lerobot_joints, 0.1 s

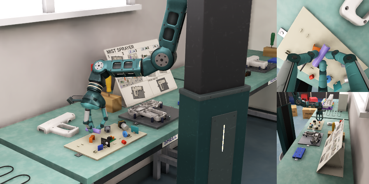R joints -44 5 79 40 -77 95, 274 284 62, 0 0 -100, 52 -86 0, 18, tips 0 -20 153, 13 8 150, -14 8 150. Torso joints 820. Base. Camera -1048 878 674, 81 -50 -30, -52 -85 0
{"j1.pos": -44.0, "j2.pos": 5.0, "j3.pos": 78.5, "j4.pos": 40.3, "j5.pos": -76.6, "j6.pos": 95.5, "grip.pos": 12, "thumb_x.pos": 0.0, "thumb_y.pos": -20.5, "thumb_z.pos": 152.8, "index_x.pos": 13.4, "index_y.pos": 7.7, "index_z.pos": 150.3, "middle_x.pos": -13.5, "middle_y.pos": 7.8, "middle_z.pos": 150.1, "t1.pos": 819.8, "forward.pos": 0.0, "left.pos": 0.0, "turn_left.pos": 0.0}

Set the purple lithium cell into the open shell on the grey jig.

{"j1.pos": -34.0, "j2.pos": -0.8, "j3.pos": 86.3, "j4.pos": 40.1, "j5.pos": -83.3, "j6.pos": 91.3, "grip.pos": 2, "thumb_x.pos": 0.0, "thumb_y.pos": -10.4, "thumb_z.pos": 148.9, "index_x.pos": 5.6, "index_y.pos": 3.6, "index_z.pos": 146.9, "middle_x.pos": -6.7, "middle_y.pos": 3.6, "middle_z.pos": 146.8, "t1.pos": 819.9, "forward.pos": -0.1, "left.pos": 0.0, "turn_left.pos": 0.0}
